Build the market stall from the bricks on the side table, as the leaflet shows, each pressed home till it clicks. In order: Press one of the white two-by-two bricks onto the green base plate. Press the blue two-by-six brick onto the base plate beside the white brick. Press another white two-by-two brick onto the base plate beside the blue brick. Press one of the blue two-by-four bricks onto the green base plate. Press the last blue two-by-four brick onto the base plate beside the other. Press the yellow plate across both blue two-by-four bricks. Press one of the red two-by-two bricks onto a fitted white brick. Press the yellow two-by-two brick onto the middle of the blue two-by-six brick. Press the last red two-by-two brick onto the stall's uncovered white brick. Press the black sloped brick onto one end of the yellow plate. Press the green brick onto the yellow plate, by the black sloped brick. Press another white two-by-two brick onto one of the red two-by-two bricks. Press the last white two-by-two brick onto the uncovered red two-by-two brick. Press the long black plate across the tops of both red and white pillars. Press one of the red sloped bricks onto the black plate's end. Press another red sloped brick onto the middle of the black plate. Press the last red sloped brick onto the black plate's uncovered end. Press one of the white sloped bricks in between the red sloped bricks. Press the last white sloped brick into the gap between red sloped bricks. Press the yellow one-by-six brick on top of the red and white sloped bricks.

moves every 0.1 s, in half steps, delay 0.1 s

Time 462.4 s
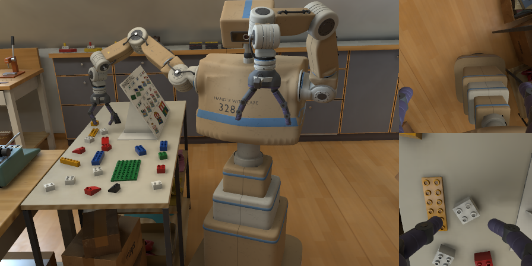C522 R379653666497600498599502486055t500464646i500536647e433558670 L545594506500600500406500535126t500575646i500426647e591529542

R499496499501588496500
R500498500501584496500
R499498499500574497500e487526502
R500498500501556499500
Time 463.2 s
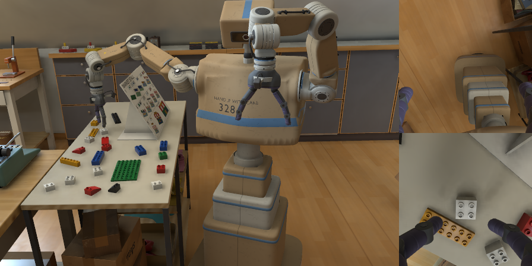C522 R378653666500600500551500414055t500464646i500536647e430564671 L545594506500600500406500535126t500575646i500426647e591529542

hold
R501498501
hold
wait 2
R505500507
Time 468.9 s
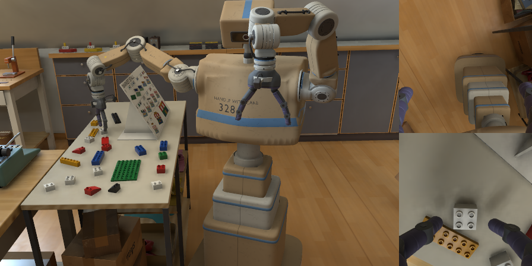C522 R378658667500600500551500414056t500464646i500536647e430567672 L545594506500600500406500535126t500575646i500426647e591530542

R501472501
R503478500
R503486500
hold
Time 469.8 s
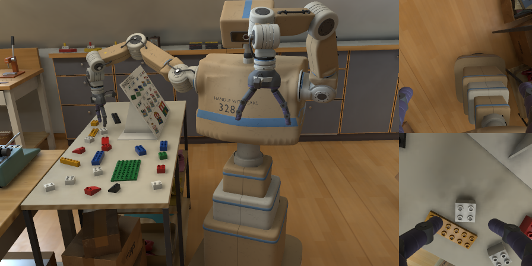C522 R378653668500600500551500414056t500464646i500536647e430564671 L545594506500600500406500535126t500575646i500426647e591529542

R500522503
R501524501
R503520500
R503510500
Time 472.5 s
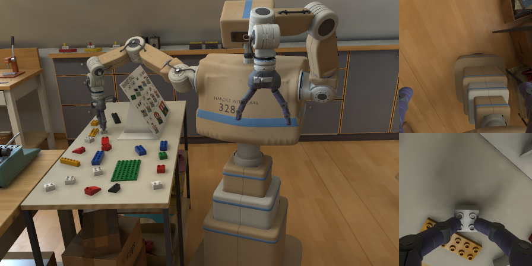C522 R378659668500600500551500414015t500486645i500518647e429568671 L545594506500600500406500535126t500575646i500426647e591530542

Rt500508497i500485495
Rt500509496i500484494
Rt500510496i500483493
Ri500481493
Rt500511495i500480492
Rt500512494i500479491
Rt500513494i500478490
R501496501t500514494i500477490
Rt500515493i500475489
hold
Rt500516492i500473487
Rt500517492
R504498501t500511495i500480491
Rt500494499i500498497
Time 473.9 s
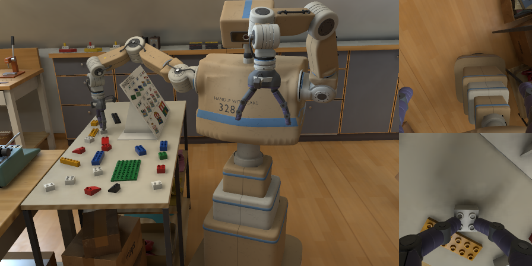C522 R377659669500600500551500414015t500486645i500518647e429568671 L545594506500600500406500535126t500575646i500426647e591530542

R503498503t500480501i500515500
R501498501t500478501i500520501
Rt500483501
Rt500494500i500509500
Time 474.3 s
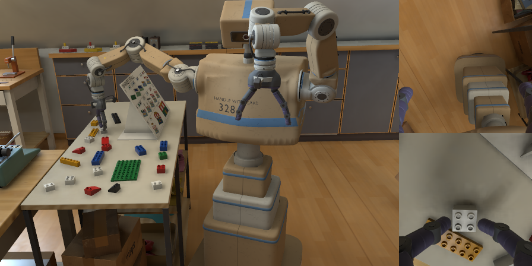C522 R378659669500600500551500414041t500470646i500527646e429568672 L545594506500600500406500535126t500575646i500426647e591530542

Ri500503500
hold
R501494501
R501490501
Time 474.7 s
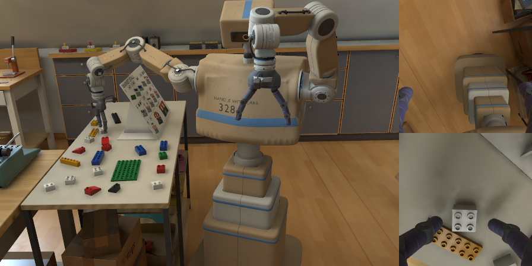C522 R378659669500600500551500414056t500464646i500536647e429568672 L545594506500600500406500535126t500575646i500426647e591530542

R504486501
R504480501
R503476500
R501472501
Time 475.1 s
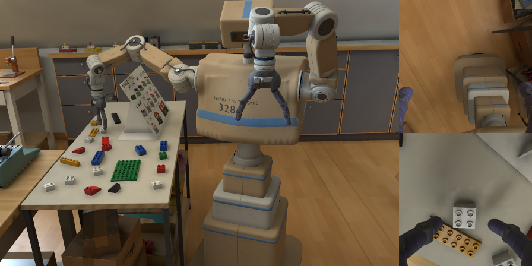C522 R378656669500600500551500414056t500464646i500536647e429566672 L545594506500600500406500535126t500575646i500426647e591529542

R501476501
R503484500
hold
hold
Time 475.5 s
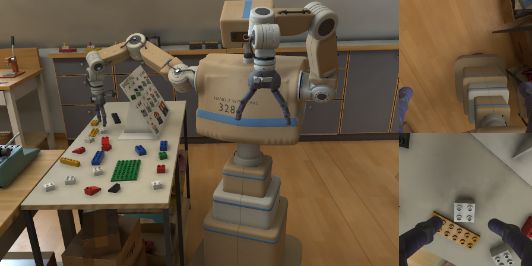C522 R378653669500600500551500414056t500464646i500536647e430564671 L545594506500600500406500535126t500575646i500426647e591530542

hold
R499500507
R496504513
R499514510
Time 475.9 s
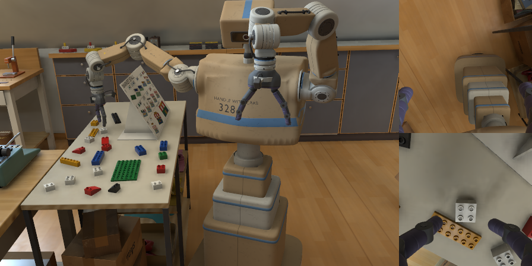C522 R377653669500600500551500414056t500464646i500536647e430564671 L545594506500600500406500535126t500575646i500426647e591529542

R502522504
R503526500
R503522500
R503510500
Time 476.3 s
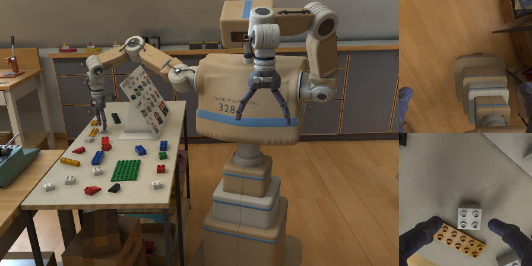C522 R377659670501600500552500414056t500464646i500536647e428567671 L545594506500600500406500535126t500575646i500426647e591530542

hold
hold
Rt500505500i500495500
hold
Rt500505500i500495500
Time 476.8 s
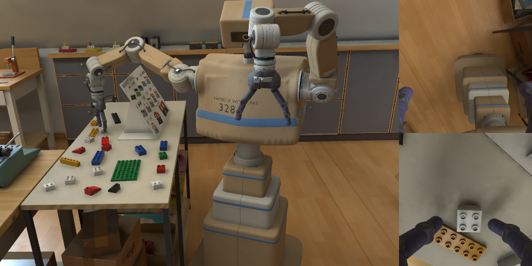C522 R377660670500600500551500414054t500465646i500535647e428568671 L545594506500600500406500535126t500575646i500426647e591529542

Rt500505500i500495500
Rt500505500i500495500
Rt500505500i500495500
Rt500505500i500495500
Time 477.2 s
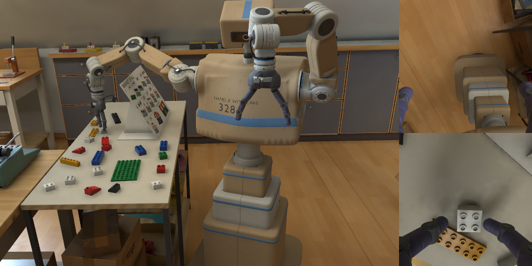C522 R377659670500600500551500414041t500472646i500529647e428568671 L545594506500600500406500535126t500575646i500426647e591530542

Rt500505500i500495500
Rt500505500i500495500
Rt500505500i500495500
Rt500505500i500495500
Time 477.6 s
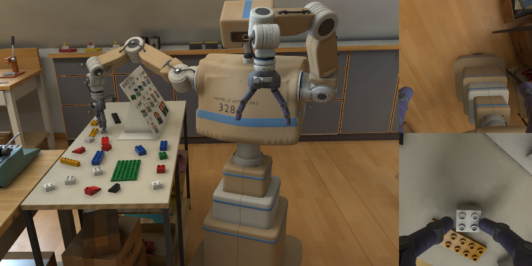C522 R377659670500600500551500414029t500478646i500523647e428568671 L545594506500600500406500535126t500575646i500426647e591530542

Rt500505500i500495500
Rt500505500i500495500
Rt500506500i500500499
Rt500506500
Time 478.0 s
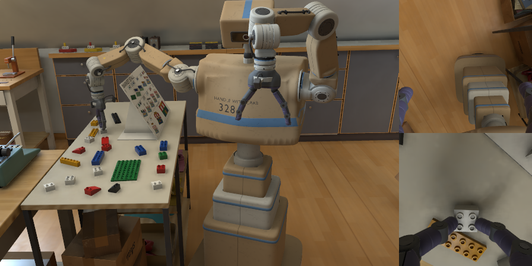C522 R377659670500600500551500414019t500483646i500519647e428568671 L545594506500600500406500535126t500575646i500426647e591529542

Rt500501499i500499499
Rt500506497i500488497
Rt500506497i500486496
Rt500507497i500486496
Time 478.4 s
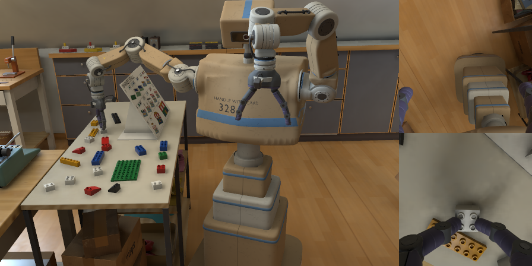C522 R377659670500600500551500414015t500487646i500518646e428568671 L545594506500600500406500535126t500575646i500426647e591530542

Rt500508497i500485495
Rt500509496i500484494
Rt500510496i500483494
Ri500482493
Rt500511495i500481492
Rt500512495i500479492
Rt500513494i500478491
Rt500514493i500477490
Rt500515493i500476489
Rt500516493i500475489
Rt500516492i500473488
hold
Rt500507496i500483493
R503498503t500490500i500502499
Rt500479501i500516500
Rt500477501i500520501
